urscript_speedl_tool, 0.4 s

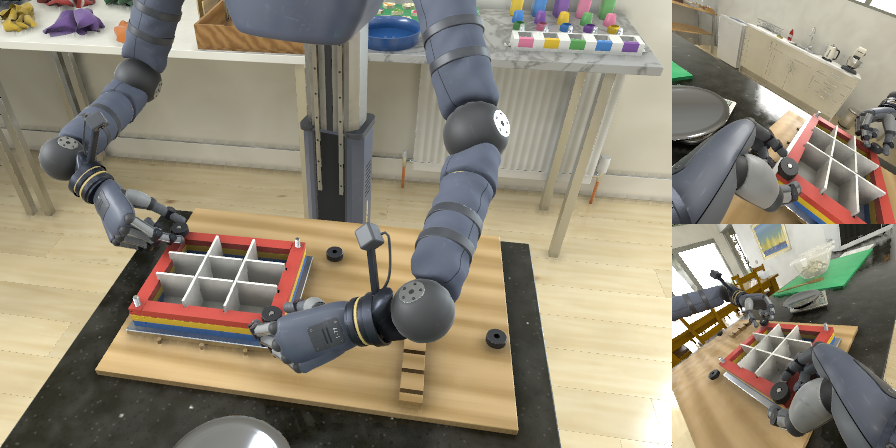R -272 562 700, 83 54 14, 16 0 -99, 21, tips 14 21 124, 15 73 125, 6 43 74, -10 41 66, -21 39 59. L -94 562 505, -50 54 68, 81 0 59, 22, tips 15 -21 124, 15 -72 125, 6 -43 74, -9 -40 66, -21 -39 60. Base. Camera 635, -1 62 78, 100 2 0

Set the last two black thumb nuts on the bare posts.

speedl(in_tool([0.045, 0.000, -0.029, 0.08, -0.26, -0.08]), a=5) # right
rq_move(197) # right
set_thumb([0.000, 0.000, 0.000]) # right
set_index([0.000, 0.000, 0.000]) # right
set_middle([0.000, 0.000, 0.000]) # right
set_ring([0.000, 0.000, 0.000]) # right
set_little([0.000, 0.000, 0.000]) # right
speedl(in_tool([0.043, 0.001, -0.028, -0.02, -0.22, 0.01]), a=5) # left
rq_move(197) # left
set_thumb([0.000, 0.000, 0.000]) # left
set_index([0.000, 0.000, 0.000]) # left
set_middle([0.000, 0.000, 0.000]) # left
set_ring([0.000, 0.000, 0.000]) # left
set_little([0.000, 0.000, 0.000]) # left
set_base([0.000, 0.000, 0.000])
